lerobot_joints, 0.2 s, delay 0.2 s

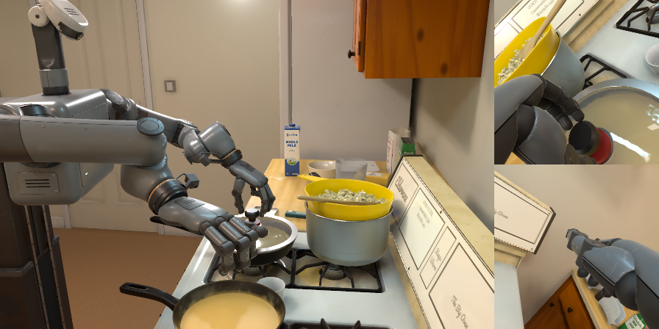R joints 110 121 -115 127 -143 62 -96, 503 -467 1165, 31 -26 -91, 71 -58 41, 0, tips 66 95 79, 27 81 104, 6 85 110, -16 79 105. L joints 45 51 -58 126 33 -77 62, 523 46 1058, 0 0 -100, -96 30 0, 45, tips 16 -16 124, 26 -77 125, 6 -77 124, -13 -41 63. Torso joints 769. Base. Camera 568 -1065 1507, -5 96 -28, 100 4 -3
{"right_j1.pos": 110.0, "right_j2.pos": 120.8, "right_j3.pos": -114.9, "right_j4.pos": 126.7, "right_j5.pos": -142.9, "right_j6.pos": 61.7, "right_j7.pos": -96.2, "right_grip.pos": 0, "right_thumb_x.pos": 66.3, "right_thumb_y.pos": 95.0, "right_thumb_z.pos": 79.1, "right_index_x.pos": 27.2, "right_index_y.pos": 81.0, "right_index_z.pos": 104.3, "right_middle_x.pos": 5.6, "right_middle_y.pos": 84.7, "right_middle_z.pos": 110.4, "right_ring_x.pos": -15.8, "right_ring_y.pos": 78.8, "right_ring_z.pos": 105.0, "left_j1.pos": 45.3, "left_j2.pos": 51.0, "left_j3.pos": -58.2, "left_j4.pos": 126.2, "left_j5.pos": 32.9, "left_j6.pos": -77.0, "left_j7.pos": 62.2, "left_grip.pos": 47, "left_thumb_x.pos": 16.3, "left_thumb_y.pos": -15.9, "left_thumb_z.pos": 123.7, "left_index_x.pos": 26.3, "left_index_y.pos": -77.2, "left_index_z.pos": 124.8, "left_middle_x.pos": 5.6, "left_middle_y.pos": -76.9, "left_middle_z.pos": 124.3, "left_ring_x.pos": -13.3, "left_ring_y.pos": -41.1, "left_ring_z.pos": 62.8, "t1.pos": 769.0, "forward.pos": 0.0, "left.pos": 0.0, "turn_left.pos": 0.0}

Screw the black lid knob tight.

{"right_j1.pos": 110.0, "right_j2.pos": 120.8, "right_j3.pos": -115.0, "right_j4.pos": 126.9, "right_j5.pos": -143.1, "right_j6.pos": 61.7, "right_j7.pos": -96.0, "right_grip.pos": 0, "right_thumb_x.pos": 66.2, "right_thumb_y.pos": 95.0, "right_thumb_z.pos": 79.1, "right_index_x.pos": 27.5, "right_index_y.pos": 81.1, "right_index_z.pos": 104.4, "right_middle_x.pos": 5.6, "right_middle_y.pos": 84.9, "right_middle_z.pos": 110.4, "right_ring_x.pos": -16.2, "right_ring_y.pos": 79.0, "right_ring_z.pos": 105.0, "left_j1.pos": 47.3, "left_j2.pos": 44.4, "left_j3.pos": -61.6, "left_j4.pos": 124.2, "left_j5.pos": 25.4, "left_j6.pos": -92.8, "left_j7.pos": 82.5, "left_grip.pos": 46, "left_thumb_x.pos": 17.0, "left_thumb_y.pos": -15.5, "left_thumb_z.pos": 123.8, "left_index_x.pos": 25.9, "left_index_y.pos": -76.5, "left_index_z.pos": 124.8, "left_middle_x.pos": 5.6, "left_middle_y.pos": -77.1, "left_middle_z.pos": 124.3, "left_ring_x.pos": -13.3, "left_ring_y.pos": -40.5, "left_ring_z.pos": 66.1, "t1.pos": 770.2, "forward.pos": 0.0, "left.pos": 0.0, "turn_left.pos": 0.0}
